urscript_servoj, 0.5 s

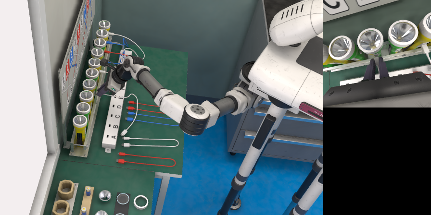R joints -81 104 93 107 108 64 117, 782 276 908, 50 27 -82, 47 -88 0, 11. Torso joints 561. Base. Camera 24 1297 2285, 28 -60 -75, -84 -53 12
servoj([-1.4088, 1.8115, 1.6198, 1.8740, 1.8908, 1.1240, 2.0503])
rq_move(229)
set_torso([0.561])
set_base([0.000, 0.000, 0.0000])

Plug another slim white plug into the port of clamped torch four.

servoj([-1.3869, 1.8050, 1.6278, 1.8326, 1.8893, 1.1166, 2.0694])
rq_move(255)
set_base([0.000, 0.000, -0.0001])
